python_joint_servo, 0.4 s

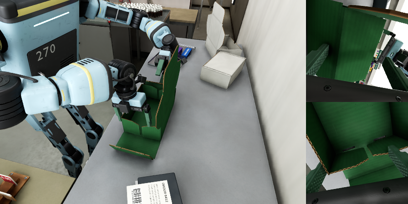R joints 105 27 -100 97 79 -75 -19, 503 -99 77, 14 3 -99, 99 2 14, 110. L joints 74 50 -69 92 129 -48 18, 513 130 119, 9 -90 -42, 4 -42 91, 100. Torso joints 476. Base. Camera 756 -536 600, -29 70 -65, 92 38 1
right.servo_j([1.833, 0.477, -1.745, 1.699, 1.386, -1.317, -0.334])
right.gripper.move(0.110)
left.servo_j([1.297, 0.871, -1.202, 1.608, 2.251, -0.842, 0.314])
left.gripper.move(0.100)
torso.move(0.476)
base.move(0.000, 0.000, 0.000)

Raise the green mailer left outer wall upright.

right.servo_j([1.820, 0.470, -1.747, 1.675, 1.407, -1.316, -0.357])
right.gripper.move(0.109)
left.servo_j([1.286, 0.859, -1.191, 1.602, 2.261, -0.835, 0.300])
